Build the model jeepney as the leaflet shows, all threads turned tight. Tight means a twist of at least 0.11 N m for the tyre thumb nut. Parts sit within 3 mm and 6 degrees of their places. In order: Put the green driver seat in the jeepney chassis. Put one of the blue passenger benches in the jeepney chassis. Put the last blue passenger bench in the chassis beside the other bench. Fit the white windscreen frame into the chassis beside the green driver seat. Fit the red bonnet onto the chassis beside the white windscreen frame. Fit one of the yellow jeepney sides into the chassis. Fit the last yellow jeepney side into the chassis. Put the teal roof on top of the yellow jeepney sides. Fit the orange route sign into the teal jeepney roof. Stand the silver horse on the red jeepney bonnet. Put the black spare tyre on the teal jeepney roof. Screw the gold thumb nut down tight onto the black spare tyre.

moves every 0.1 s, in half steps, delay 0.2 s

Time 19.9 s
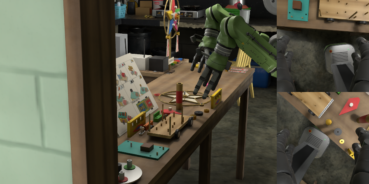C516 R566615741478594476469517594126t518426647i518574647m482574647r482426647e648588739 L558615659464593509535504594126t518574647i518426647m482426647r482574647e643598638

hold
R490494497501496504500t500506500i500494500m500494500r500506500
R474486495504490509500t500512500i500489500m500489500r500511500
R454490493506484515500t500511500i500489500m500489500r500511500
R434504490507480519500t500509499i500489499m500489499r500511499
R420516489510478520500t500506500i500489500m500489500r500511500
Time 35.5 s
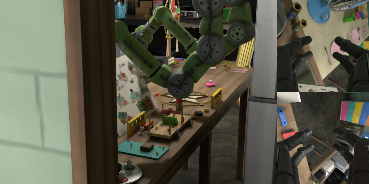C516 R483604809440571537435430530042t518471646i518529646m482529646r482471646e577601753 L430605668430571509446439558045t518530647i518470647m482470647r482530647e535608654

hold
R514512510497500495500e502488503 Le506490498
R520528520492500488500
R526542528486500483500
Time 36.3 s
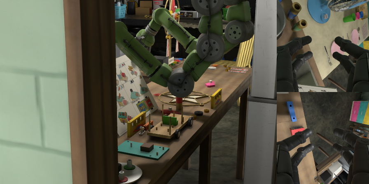C516 R489613814449581530428441536042t518471646i518529646m482529646r482471646e576598756 L431605668430571509446439558045t518530647i518470647m482470647r482530647e536606654

R504584524483502475500
R492586513483502475500
R484584501485502474500
R476576478487500473500
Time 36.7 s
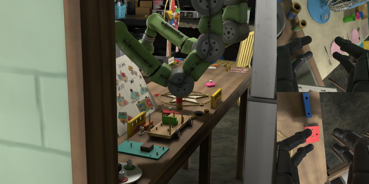C516 R492633820470594516417466544042t518471646i518529646m482529646r482471646e568595765 L431605668430571509446439558045t518530647i518470647m482470647r482530647e536606654

R472568454488500474500
R475556447488498479500
R480548451491496482500
R485540467493496486500
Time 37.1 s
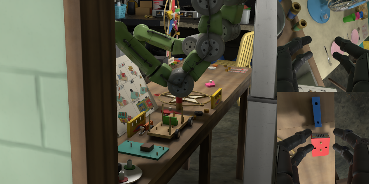C516 R487650814490599506412488547042t518471646i518529646m482529646r482471646e557591768 L430605668430571509446439558045t518530647i518470647m482470647r482530647e536606654

R492532481493498490500
R499516491
hold
hold
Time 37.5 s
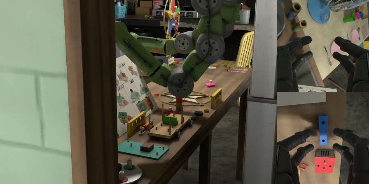C516 R484659808500600500411500545042t518471646i518529646m482529646r482471646e551588768 L430605668430571509446439558045t518530647i518470647m482470647r482530647e536606654

hold
R499512498500498500500t500502500i500497500m500498500r500502500
R497526499t500504500i500495500m500496500r500504500
R497530499r500504500
